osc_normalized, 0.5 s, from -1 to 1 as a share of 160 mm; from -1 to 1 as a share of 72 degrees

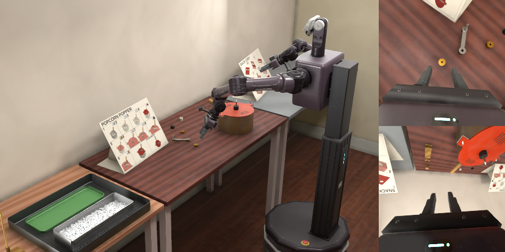R 488 -195 1117, 78 26 -56, -31 95 0, 30. L 554 367 861, 37 28 -88, 60 -80 0, 49. Base. Camera -954 2463 2146, 55 -72 -43, -80 -60 0

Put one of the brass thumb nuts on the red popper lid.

[0.000, 0.000, 0.000, 0.000, 0.000, 0.000, 0.46, 0.054, 0.034, -0.129, 0.000, 0.000, 0.000, 0.11, 0.000, 0.000, 0.000]
